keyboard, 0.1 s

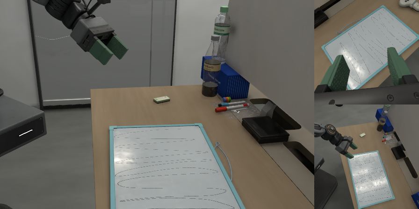R -101 250 832, 72 58 -38, -41 -8 -91, 66. Camera 532, 1 42 91, 100 -4 0

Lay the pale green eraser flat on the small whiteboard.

> d7 f6 w18 q4 j1
